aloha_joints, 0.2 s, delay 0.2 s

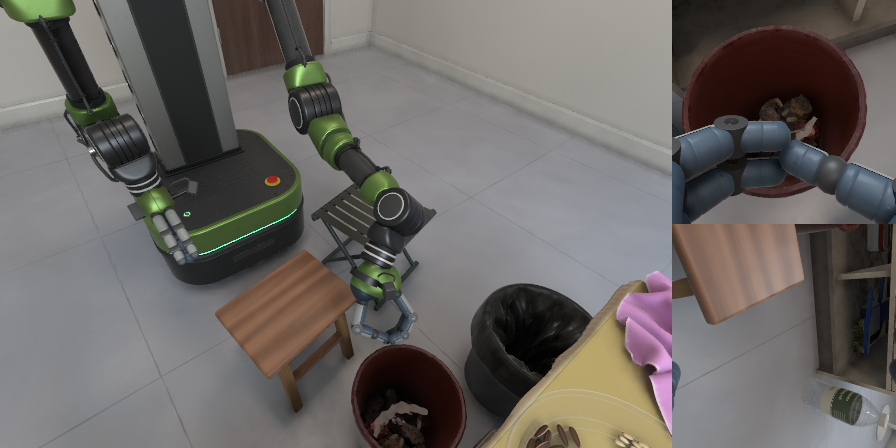R joints -4 -19 136 4 -110 4, 435 -186 395, 74 7 -67, 67 -3 74, 126, tips 0 -75 146, 12 74 147, -12 74 147. L joints -7 34 55 47 -69 46, 780 46 330, 66 -18 -73, -38 -91 -13, 0, tips 0 6 129, 12 -5 130, -12 -5 130. Torso joints 96. Camera 945 -202 908, -57 42 -71, 58 81 2
[-0.121, 0.595, 0.953, 0.827, -1.201, 0.796, 0.00, 0.000, 0.006, 0.129, 0.012, -0.005, 0.130, -0.012, -0.005, 0.130, -0.069, -0.323, 2.382, 0.069, -1.914, 0.068, 1.00, 0.000, -0.075, 0.146, 0.012, 0.074, 0.147, -0.012, 0.074, 0.147, 0.096]

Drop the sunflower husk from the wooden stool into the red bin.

[-0.112, 0.717, 0.605, 1.068, -0.922, 0.413, 0.00, 0.000, 0.004, 0.128, 0.012, -0.003, 0.129, -0.012, -0.004, 0.129, -0.069, -0.323, 2.382, 0.069, -1.914, 0.068, 1.00, 0.000, -0.075, 0.146, 0.012, 0.074, 0.147, -0.012, 0.074, 0.147, 0.096]
